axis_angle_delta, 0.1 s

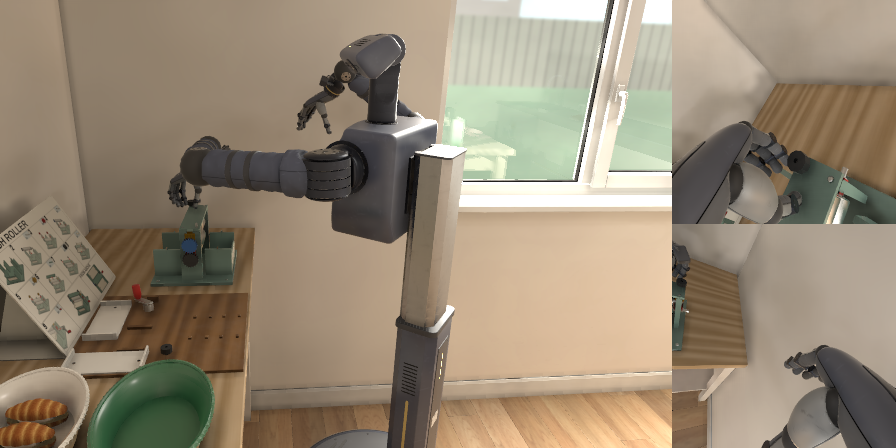R 456 -334 417, 0 0 -100, 100 0 0, 96, tips 15 -12 123, 21 106 124, 4 106 125, -13 107 122, -28 104 102. L 697 23 196, 0 0 -100, -100 -3 0, 30, tips 14 -24 124, 21 -70 125, 4 -69 125, -12 -70 122, -28 -72 109. Base. Camera -498 1188 731, 46 -82 -34, -86 -50 4

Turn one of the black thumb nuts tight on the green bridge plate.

right position: -0.1 -0.3 0.0; rotation: 0.88 -0.45 -0.13 0.1; thumb: 0.0 0.0 0.0
left position: -0.1 -3.8 0.0; rotation: 0.57 0.70 -0.44 0.3; gripper: 2.9; thumb: 0.0 -0.1 0.0; index: 0.0 0.1 0.0; middle: 0.0 0.0 0.0; ring: 0.0 0.1 0.0; little: 0.0 0.0 0.0
base: 0.0 0.0 0.1
